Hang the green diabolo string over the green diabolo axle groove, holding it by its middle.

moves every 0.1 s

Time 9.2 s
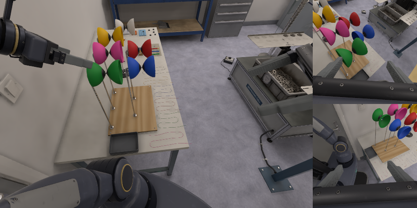C551 R553556305426565516525504597110e583533220 L446562342550568554578491439110e445540240

R500500499 L500500499
L502500500
L506502500501501500493
L513506500501502500500
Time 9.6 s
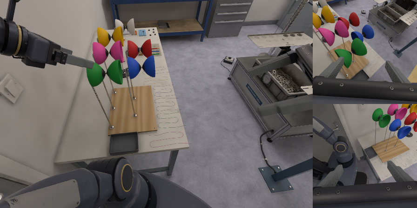C551 R553556305426565516525504597110e583533220 L448562342550568554578491438103e445540239

L520509500502503499492
L528513501503505499500
L536517502504506499490
L542521502505507498500
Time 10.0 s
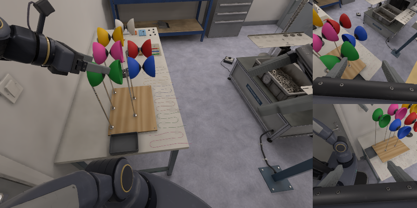C551 R553556305426565516525504597110e583533220 L461569343555564553573493432085e445541237

L546523502505508498490
L550524502505509498500
L549524502505508498490
L549524502505508498500
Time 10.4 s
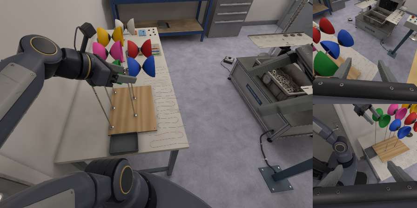C551 R553556305426565516525504597110e583533220 L479578344562560551565496424065e442543236

L550524502506508498491
L548525503505507498500
L545526504504505498494
L541529506504501498500
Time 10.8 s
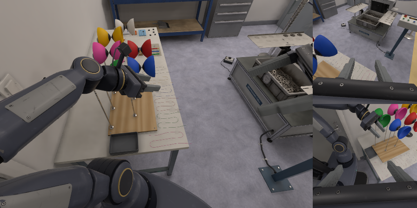C551 R553556305426565516525504597110e583533220 L502591346569554548557501418050e437541245

L534531508503497499496
L527533510501492500500
L522535511500487501497
L517538513499484501500
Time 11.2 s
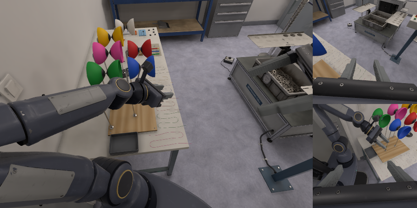C551 R553556305426565516525504597110e583533220 L513606351561554558568502427043e436537259

L514540514499482501500
L512540514498481501500
L512540514498480501495
L513541515498480501500
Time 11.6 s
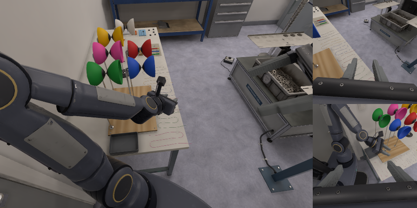C551 R553556305426565516525504597110e583533220 L518621357545556569584501445038e443534287

L512540514498481501497e543511575
L512540514497480501500
L511541514497480501497
L512540513498481501500
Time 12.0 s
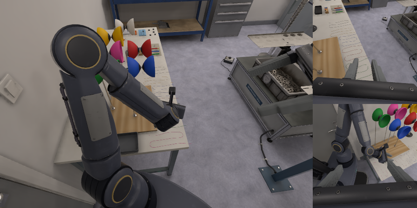C551 R552557303426565517526504597110e581534218 L523642363521561577596501473032e461542316

L512539513498480500497
L512539514498480500500
L511539514497481500497
R499499499 L511541513497481500500
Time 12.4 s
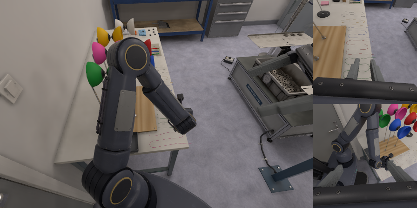C551 R552557303426565517526504597110e581534218 L527657368501563578600501499026e482556332

L511541513498481499500
L512540513498481499500
L512539513497481499495
L511537512497482499500
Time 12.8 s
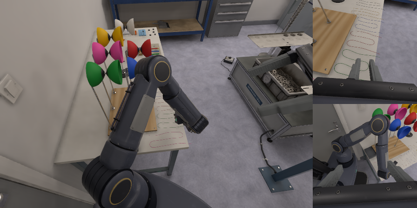C551 R552556303426565517526504597110e581534218 L533677375477567571595501531021e498573340

L510535511498483499500
L508530509498485499500
L506524508499488499500
L504516506499492499500
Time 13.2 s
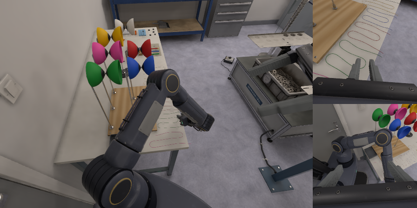C551 R552556303426565517526504597110e580534218 L536689379463568563587501550021e506588342

L503511503500495499500
L501505501500498499500
L500501500
hold
hold
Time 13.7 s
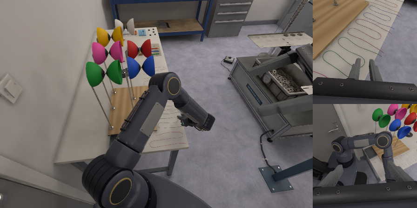C551 R552556303426565517526504597110e580534218 L537691379462569562585500552021e508592343

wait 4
L498501501
L496504504
L494509508
L493514510
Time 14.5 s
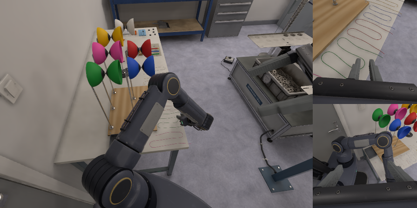C551 R552556303426565517526504597110e580534218 L536693381462569562585500552021e507593344

L493517510
L494517508
L496515505
L498512502
